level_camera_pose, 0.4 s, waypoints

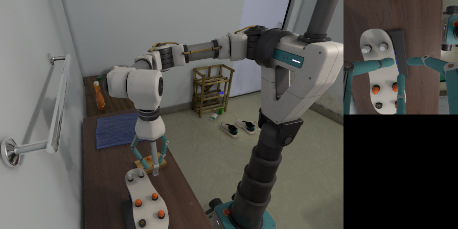R -63 488 440, 0 100 -1, 97 0 -24, 28, tips 0 -21 199, 18 10 199, -17 11 199. Base. Camera 701, 0 54 84, 100 0 0
R484622360500600499597500476028t500500500i500500500m500500500 B500500500

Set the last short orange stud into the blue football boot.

R478630390500600500577500563028i500499500
